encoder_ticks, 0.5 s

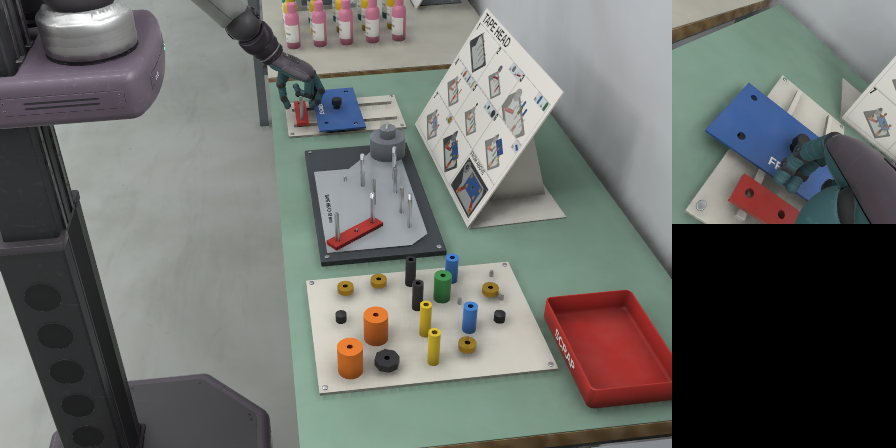R joints -87 89 -36 68 -2 20 89, 393 490 32, 0 0 -100, 100 1 0, 41, tips 15 18 124, 23 75 125, 6 75 125, -10 40 66, -22 40 59. Torso joints 907. Base. Camera 330 -1174 845, 7 82 -57, 99 -11 -3
1062,3063,1637,2822,2022,2280,3056,41,15,18,124,23,75,125,6,75,125,-10,40,66,-22,40,59,907,0,0,2048

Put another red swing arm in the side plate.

1064,3088,1635,2800,2027,2280,3066,27,15,29,123,23,68,124,6,68,124,-10,40,64,-21,39,58,907,0,0,2048
